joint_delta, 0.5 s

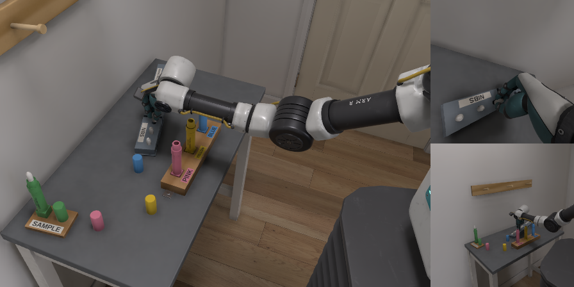R joints 41 22 50 -4 -60 36, 600 -513 58, 0 -1 -100, 71 -70 0, 4, tips 15 35 124, 24 54 126, 7 56 125, -10 40 63, -21 39 56. Torso joints 343. Base. Camera 377 353 833, 3 -71 -71, -99 -10 5

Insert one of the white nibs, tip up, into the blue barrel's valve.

R359590846584271555496t501505499i499496499m500498499r500502497l500501498 B500500500
